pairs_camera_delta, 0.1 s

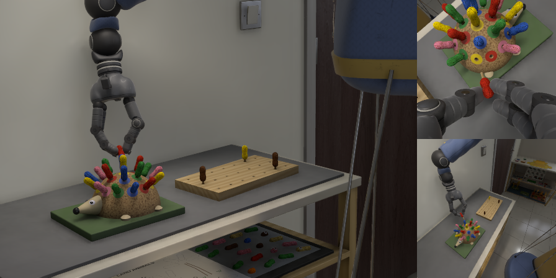R -211 17 1668, 16 98 -15, -98 18 11, 8, tips 0 -14 178, 15 14 178, -15 19 178. Base. Camera 1357, -3 -97 -25

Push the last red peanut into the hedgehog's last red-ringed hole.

position x=-19 y=+11 z=-18 rotation rx=-1.8 ry=+0.3 rz=-0.6 grip=-8 thumb thumb_x=+0 thumb_y=+11 thumb_z=-4 index index_x=+0 index_y=-15 index_z=-7 middle middle_x=+0 middle_y=+0 middle_z=+0 | base forward=+0 left=+0 turn_left=+0.0
